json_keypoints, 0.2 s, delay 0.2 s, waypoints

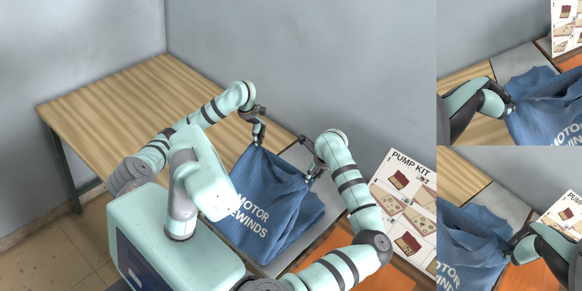R 526 -16 255, -42 21 -88, 90 -5 -44, 1, tips 10 35 103, 14 48 104, 4 49 104. L 526 193 256, -37 -43 -83, -88 -11 45, 0, tips 10 -38 102, 14 -48 105, 3 -49 104. Base. Camera -264 -387 1174, 52 50 -69, 73 -69 5
{"right": {"points": [575.8, -41.7, 361.4, 516.5, -15.4, 259.9, 535.0, -16.5, 251.0], "thumb": [10.0, 35.2, 102.8], "index": [13.9, 47.6, 104.4], "middle": [3.8, 49.1, 104.3]}, "left": {"points": [569.8, 243.5, 355.0, 516.7, 191.4, 260.3, 534.4, 193.7, 251.3], "thumb": [9.8, -38.2, 102.1], "index": [14.3, -47.6, 104.7], "middle": [3.3, -48.6, 103.8]}, "base": [0.0, 0.0, 0.000]}

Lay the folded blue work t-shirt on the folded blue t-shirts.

{"right": {"points": [589.8, -42.0, 358.3, 527.2, -15.6, 258.9, 544.9, -16.6, 249.5], "thumb": [15.6, 56.0, 92.2], "index": [16.1, 31.8, 97.5], "middle": [3.9, 43.5, 101.1]}, "left": {"points": [583.6, 243.8, 352.4, 527.3, 191.7, 259.6, 544.7, 193.9, 249.9], "thumb": [15.5, -57.6, 91.9], "index": [16.4, -32.0, 97.4], "middle": [3.9, -43.9, 101.3]}, "base": [0.2, 0.0, 0.000]}
